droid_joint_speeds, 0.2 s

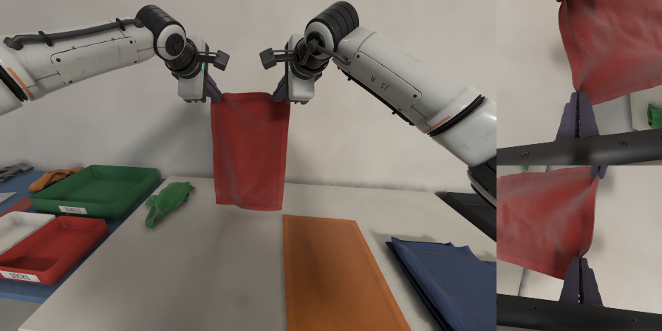R joints 102 16 -64 62 -128 69 129, 754 -85 1246, 87 17 -46, 47 1 88, 3. L joints 118 17 -97 56 80 -51 -52, 772 93 1247, 87 -19 -46, -46 5 -88, 3. Torso joints 314. Base. Head 0 26. Camera 162 0 1315, 90 0 -44, 0 -100 0

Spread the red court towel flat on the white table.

[-0.03, -0.13, 0.00, -0.30, -0.05, -0.27, -0.13, 0.98, -0.15, -0.13, 0.10, -0.42, 0.08, 0.17, -0.38, 0.98, 0.000, 0.000, 0.000, 0.00, 0.00, 0.00]
